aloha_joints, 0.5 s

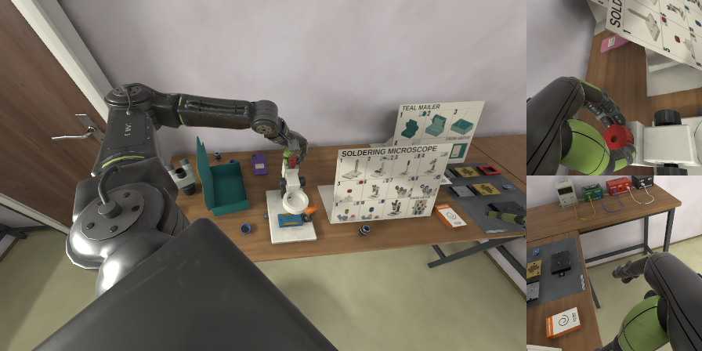R joints 41 24 -25 99 -5 -93 106, 633 -283 272, 66 17 -73, 25 -97 0, 96, tips 15 -11 123, 23 103 125, 7 105 125, -10 40 66, -21 39 59. L joints 90 72 -97 120 65 -53 39, 465 268 235, 0 -1 -100, -96 29 -1, 26, tips 21 -26 124, 24 -64 125, 6 -69 126, -10 -43 56, -22 -42 51. Torso joints 463. Base. Head 43 50. Camera 80 52 668, 48 44 -76, 68 -74 0
[1.579, 1.263, -1.690, 2.089, 1.126, -0.927, 0.685, 0.27, 0.021, -0.026, 0.124, 0.024, -0.064, 0.125, 0.006, -0.069, 0.126, -0.010, -0.043, 0.056, -0.022, -0.042, 0.051, 0.722, 0.422, -0.442, 1.720, -0.092, -1.624, 1.858, 1.00, 0.015, -0.011, 0.123, 0.023, 0.103, 0.125, 0.007, 0.105, 0.125, -0.010, 0.040, 0.066, -0.021, 0.039, 0.059, 0.463, 0.000, 0.000, 0.000, 0.743, 0.866]

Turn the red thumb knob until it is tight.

[1.574, 1.264, -1.683, 2.102, 1.080, -0.960, 0.777, 0.32, 0.021, -0.023, 0.124, 0.024, -0.068, 0.124, 0.006, -0.072, 0.125, -0.010, -0.043, 0.056, -0.021, -0.041, 0.052, 0.771, 0.416, -0.428, 1.734, -0.077, -1.679, 1.821, 1.00, 0.015, -0.010, 0.124, 0.024, 0.104, 0.125, 0.007, 0.104, 0.125, -0.010, 0.040, 0.066, -0.021, 0.039, 0.058, 0.463, 0.000, 0.000, 0.000, 0.743, 0.866]
